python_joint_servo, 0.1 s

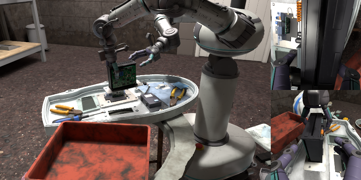R joints 91 -5 77 102 17 64 3, 339 178 678, 70 60 -38, 65 -76 2, 55, tips 0 -34 96, 8 33 97, -8 33 97. L joints 123 20 17 67 -22 -68 -52, 407 232 645, -12 -9 -99, -55 83 -1, 30, tips 0 21 95, 8 -19 96, -8 -22 96. Torso joints 15. Camera 238 930 940, 12 -89 -44, -99 -14 0
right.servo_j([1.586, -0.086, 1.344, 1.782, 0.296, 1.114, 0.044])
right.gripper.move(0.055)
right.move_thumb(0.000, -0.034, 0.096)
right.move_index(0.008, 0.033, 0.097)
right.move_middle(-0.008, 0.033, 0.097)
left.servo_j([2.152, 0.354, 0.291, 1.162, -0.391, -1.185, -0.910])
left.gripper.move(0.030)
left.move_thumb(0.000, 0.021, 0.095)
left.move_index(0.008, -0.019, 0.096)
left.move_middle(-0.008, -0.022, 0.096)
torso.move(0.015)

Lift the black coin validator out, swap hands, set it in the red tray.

right.servo_j([1.640, 0.016, 1.305, 1.922, 0.302, 1.051, -0.016])
right.gripper.move(0.056)
right.move_thumb(0.000, -0.034, 0.095)
right.move_index(0.008, 0.033, 0.096)
right.move_middle(-0.008, 0.033, 0.096)
left.servo_j([2.159, 0.359, 0.286, 1.169, -0.387, -1.184, -0.898])
left.gripper.move(0.015)
left.move_thumb(0.000, -0.014, 0.073)
left.move_index(0.008, 0.008, 0.084)
left.move_middle(-0.008, 0.009, 0.082)
